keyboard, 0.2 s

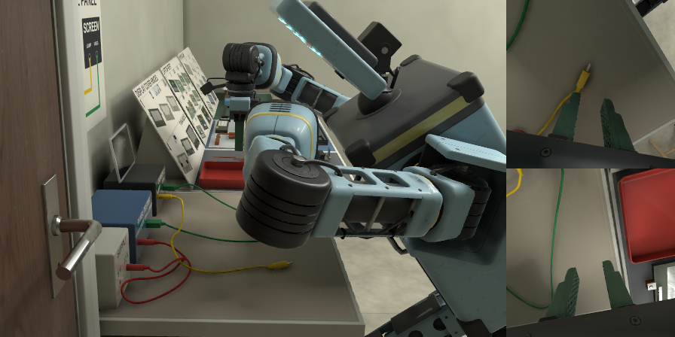R -26 341 1316, 0 100 0, -1 0 100, 32. L 65 410 934, 0 100 -1, 61 -1 -79, 28. Base. Camera 1289, 1 29 96, 100 -2 0

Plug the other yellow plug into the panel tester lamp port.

L> d6 f23 w13 e10
